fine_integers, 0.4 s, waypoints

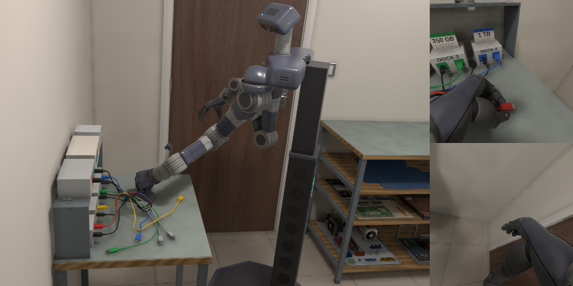R 390 -279 133, 0 0 -100, 100 0 0, 96, tips 15 -12 123, 21 106 124, 4 106 125, -13 107 122, -28 104 102. L 465 314 18, 22 -54 -81, -93 -38 0, 5, tips 15 -32 125, 16 -61 126, 7 -44 74, -10 -41 65, -21 -39 60. Base. Camera -224 1760 834, 26 -90 -36, -95 -30 8
38993,-27920,13348,-22207,-22213,-35,9600,1494,-1203,12306,2111,10566,12423,395,10634,12532,-1254,10670,12162,-2815,10437,10222,46504,31371,1774,22404,-15091,7208,496,1490,-3235,12493,1563,-6078,12612,659,-4384,7406,-980,-4061,6542,-2140,-3930,5965,0,0,0

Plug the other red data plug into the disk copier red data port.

38999,-27911,13346,-22207,-22213,-50,9600,1492,-1200,12307,2112,10562,12425,393,10631,12533,-1256,10666,12164,-2816,10434,10224,46484,31360,1740,22382,-15074,7254,0,1592,-4442,12140,1750,-4908,12233,661,-4389,6890,-976,-4058,6033,-2039,-3981,5589,-10,-15,-5
